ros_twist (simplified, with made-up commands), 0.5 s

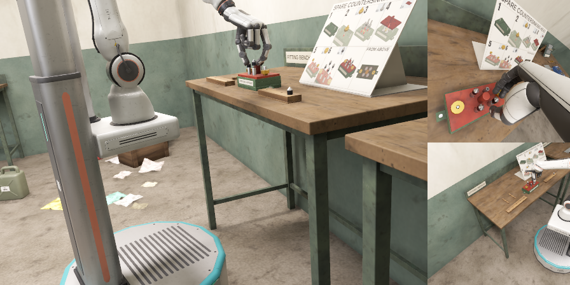R 483 -175 965, -2 0 -100, 44 -90 -1, 32, tips 21 40 176, 34 93 178, 9 93 178, -14 57 94, -30 56 84. Base. Camera -375 -1227 1058, 50 82 -28, 83 -55 -11

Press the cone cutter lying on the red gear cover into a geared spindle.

twist: {linear: {x: 0.000, y: 0.000, z: 0.000}, angular: {x: 0.00, y: 0.00, z: 0.00}}
gripper: {position: 0.021}
thumb: {thumb_x: 0.000, thumb_y: 0.008, thumb_z: 0.000}
index: {index_x: 0.000, index_y: -0.015, index_z: 0.000}
middle: {middle_x: 0.000, middle_y: -0.013, middle_z: 0.000}
ring: {ring_x: 0.000, ring_y: 0.000, ring_z: 0.000}
little: {little_x: 0.000, little_y: 0.000, little_z: 0.000}
cmd_vel: {linear: {x: 0.000, y: 0.000}, angular: {z: 0.000}}
